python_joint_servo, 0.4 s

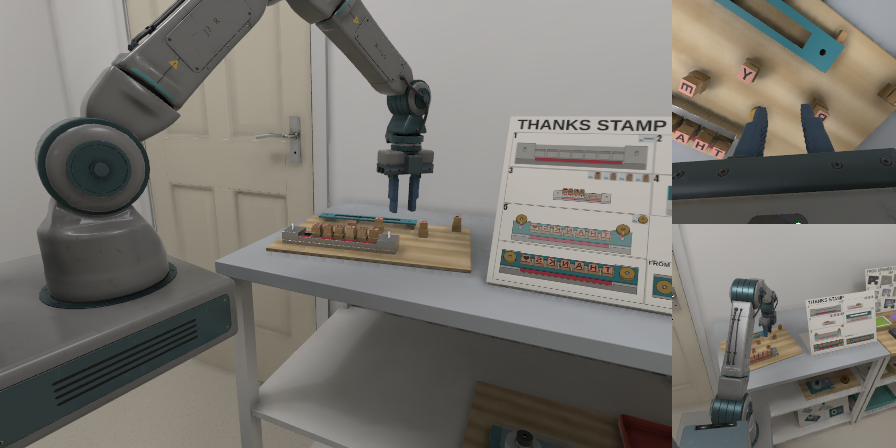R joints 14 39 -2 90 3 52 -74, 603 -152 76, 0 1 -100, 83 -55 -1, 34. Torso joints 482. Base. Camera -148 -553 276, 76 59 -27, 61 -79 0
arm.servo_j([0.250, 0.675, -0.041, 1.563, 0.048, 0.911, -1.297])
arm.gripper.move(0.034)
torso.move(0.482)
base.move(0.000, 0.000, 0.000)

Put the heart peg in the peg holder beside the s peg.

arm.servo_j([0.266, 0.980, -0.162, 0.999, 0.162, 1.170, -0.846])
